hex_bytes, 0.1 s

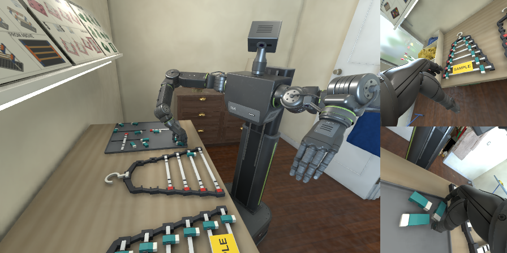R -42 498 856, 0 100 0, 96 0 -28, 37, tips 12 5 105, 12 73 105, 5 37 62, -9 34 55, -18 33 50. L 287 253 341, 0 100 0, 79 0 62, 81, tips 13 10 103, 18 -89 104, 3 -90 105, -11 -90 102, -24 -88 86. Base. Camera 523, 2 42 91, 100 -4 0

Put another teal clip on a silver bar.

8007FB80B80080080097780081A8008007E6800800800800800800800800800800800800800800800800000800800800800800800800800800800800800800800800800800800
